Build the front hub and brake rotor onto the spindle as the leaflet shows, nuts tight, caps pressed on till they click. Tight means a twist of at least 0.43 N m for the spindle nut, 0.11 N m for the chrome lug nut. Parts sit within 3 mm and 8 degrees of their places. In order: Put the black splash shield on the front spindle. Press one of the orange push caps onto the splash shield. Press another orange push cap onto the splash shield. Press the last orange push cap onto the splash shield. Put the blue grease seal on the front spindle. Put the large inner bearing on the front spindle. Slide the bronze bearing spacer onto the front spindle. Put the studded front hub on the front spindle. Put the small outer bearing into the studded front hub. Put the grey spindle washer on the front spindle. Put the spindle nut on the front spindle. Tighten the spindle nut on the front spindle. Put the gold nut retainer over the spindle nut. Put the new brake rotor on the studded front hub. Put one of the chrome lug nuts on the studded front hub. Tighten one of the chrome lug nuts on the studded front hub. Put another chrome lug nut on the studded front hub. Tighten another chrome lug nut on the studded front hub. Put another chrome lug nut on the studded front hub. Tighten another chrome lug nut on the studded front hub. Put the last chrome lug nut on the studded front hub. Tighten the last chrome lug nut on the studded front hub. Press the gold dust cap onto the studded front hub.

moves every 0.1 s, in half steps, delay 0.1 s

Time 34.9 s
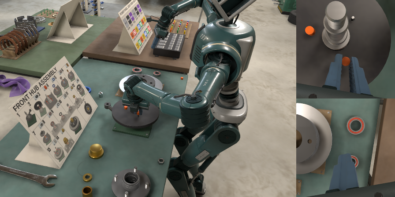C535 R514664617466594496488500599000e589604668 L498685489510591541597500477014e539620410

L500520498
L500520498
L498518500
hold
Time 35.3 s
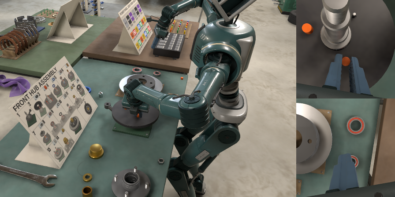C535 R514663617466594496488500599000e589604668 L498689489510590542597500477014e539621411

L500516500
hold
hold
L500504500
L500496500
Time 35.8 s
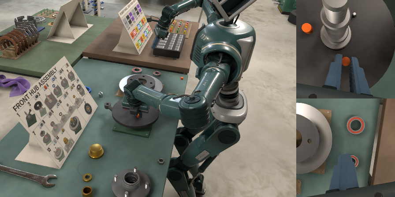C535 R514664617466594496488500599000e589604668 L498689489510590541597500477014e539621411

L500494500
hold
hold
hold
L498496500500500500510
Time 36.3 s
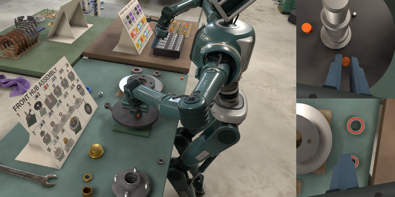C535 R514664617466594496488500599000e589604668 L498689489510591541597500477014e539621411

L498500500
hold
hold
hold
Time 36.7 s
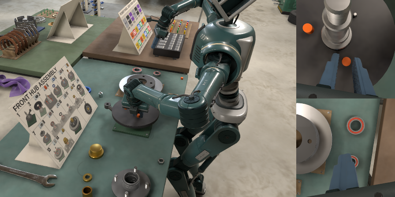C535 R514664617466594496488500599000e589604668 L497688489510591541597500477024e539621411

hold
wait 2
R514512497500476500533 L496480494500496500500
R533528493500450502500 L491460481500488500500
R553542488498424502500 L474452452498466502500
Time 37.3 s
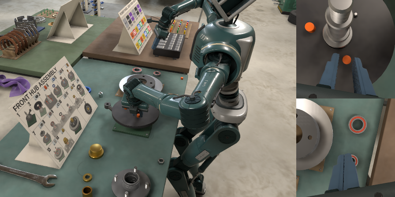C535 R517666616467594490471500596008e593607669 L497685487508591541598500480024e541620410

R565550485498408502500 L456456422496444502500
R569552483496402504500 L447460406494432500500
R571554483496398502500 L446460399494428498500
R571554487496398502500 L446460397494426498500
